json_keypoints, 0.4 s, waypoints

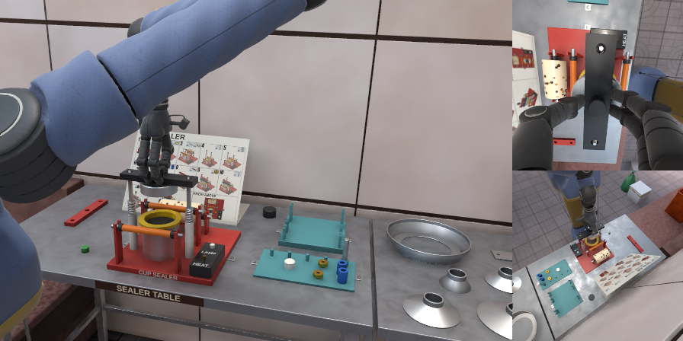R 599 -208 258, -1 0 -100, -100 0 1, 38, tips 0 -31 176, 15 29 178, -15 29 178. Base. Camera -452 -700 659, 93 20 -32, 22 -97 4
{"arm": {"points": [599.4, -208.0, 377.8, 627.5, -208.1, 257.6, 569.5, -208.1, 258.0], "thumb": [0.0, -31.4, 176.2], "index": [15.2, 29.1, 178.0], "middle": [-15.2, 29.1, 177.6]}, "base": [0.0, 0.0, 0.000]}

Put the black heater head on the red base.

{"arm": {"points": [598.4, -208.1, 338.4, 619.5, -208.2, 218.3, 576.2, -208.3, 218.6], "thumb": [0.0, -7.9, 167.9], "index": [15.2, 9.4, 171.9], "middle": [-15.2, 11.7, 172.4]}}
